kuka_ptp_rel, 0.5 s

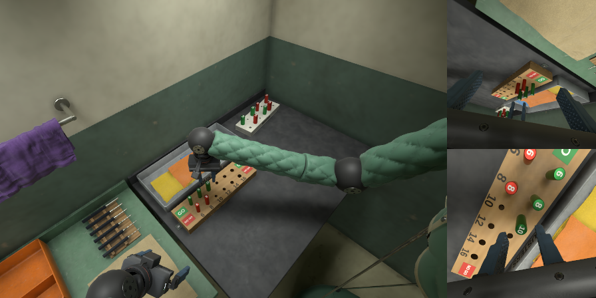R joints 27 -3 -36 83 14 -106 83, 741 103 111, 0 1 -100, 71 71 0, 40. L joints 50 80 -86 117 91 -32 -42, 568 395 186, 23 -53 -82, 92 40 -1, 110. Torso joints 938. Base. Camera 291 411 854, 51 -45 -73, -70 -71 -4

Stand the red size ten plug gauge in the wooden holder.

R: PTP_REL {A1 1.06, A2 5.24, A3 3.00, A4 1.59, A5 3.59, A6 -0.48, A7 -3.64}
L: PTP_REL {A1 0.05, A2 0.04, A3 0.02, A4 0.08, A5 -0.05, A6 -0.05, A7 0.10}
